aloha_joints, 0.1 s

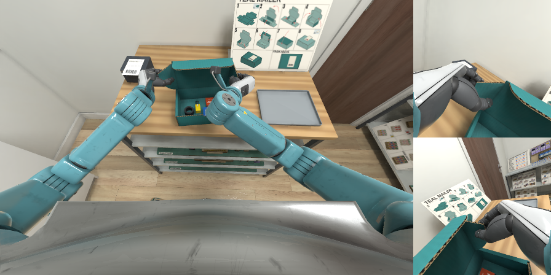R joints 40 10 -55 104 -37 -98 144, 576 -105 159, 89 18 -42, 20 -98 0, 0, tips 14 40 124, 21 52 126, 4 55 125. L joints 29 31 -39 117 -12 -62 126, 579 146 160, 68 -60 -42, -66 -75 0, 29, tips 15 -25 124, 21 -69 125, 4 -69 125. Torso joints 310. Base. Head 0 62. Camera 131 0 527, 47 0 -88, 0 -100 0
[0.512, 0.544, -0.681, 2.044, -0.208, -1.084, 2.207, 0.30, 0.015, -0.025, 0.124, 0.021, -0.069, 0.125, 0.004, -0.069, 0.125, 0.697, 0.178, -0.964, 1.807, -0.650, -1.719, 2.515, 0.00, 0.014, 0.040, 0.124, 0.021, 0.052, 0.126, 0.004, 0.055, 0.125, 0.310, 0.000, 0.000, 0.000, -0.001, 1.082]

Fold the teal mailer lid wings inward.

[0.497, 0.617, -0.658, 2.059, -0.131, -1.008, 2.191, 0.30, 0.015, -0.025, 0.124, 0.021, -0.068, 0.125, 0.004, -0.069, 0.125, 0.697, 0.178, -0.965, 1.807, -0.650, -1.720, 2.514, 0.00, 0.018, 0.048, 0.122, 0.020, 0.043, 0.122, 0.005, 0.052, 0.124, 0.310, 0.000, 0.000, 0.000, -0.002, 1.082]
